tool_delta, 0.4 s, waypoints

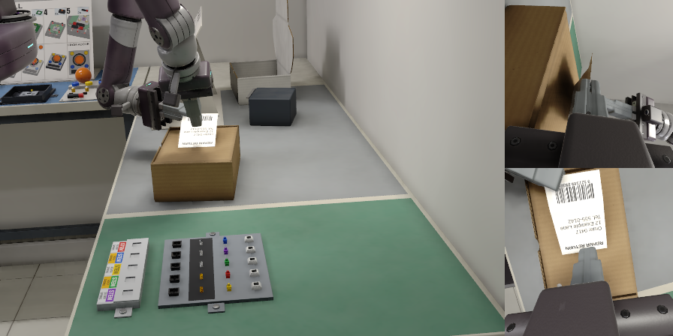R -127 368 1276, 9 88 47, 100 -9 -3, 0. L -152 393 1393, 83 9 -55, -1 -98 -18, 0. Base. Camera 513, -1 35 94, 100 4 0

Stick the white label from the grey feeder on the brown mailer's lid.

R507495552500501500500 L498481501501500500499 B500500500
